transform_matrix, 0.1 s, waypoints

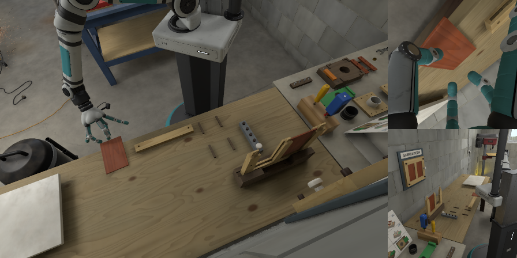R 580 -210 72, 36 54 -76, 65 43 62, 55, tips 0 -36 146, 110 -35 132, 21 29 146, -21 28 146, -110 -35 132. Base. Camera 805 416 906, -43 -26 -86, -41 91 -7
matrix: -0.667 0.651 0.364 0.580 0.719 0.433 0.543 -0.210 0.196 0.623 -0.757 0.072; gripper: 0.055; thumb: 0.000 -0.036 0.146; index: 0.110 -0.035 0.132; middle: 0.021 0.029 0.146; ring: -0.021 0.028 0.146; little: -0.110 -0.035 0.132
base: 0.000 0.000 0.000

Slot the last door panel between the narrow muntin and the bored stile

matrix: -0.725 0.518 0.455 0.575 0.688 0.505 0.522 -0.223 0.041 0.691 -0.722 0.042; gripper: 0.057; thumb: 0.000 -0.039 0.147; index: 0.112 -0.036 0.130; middle: 0.022 0.030 0.146; ring: -0.022 0.030 0.146; little: -0.113 -0.036 0.130
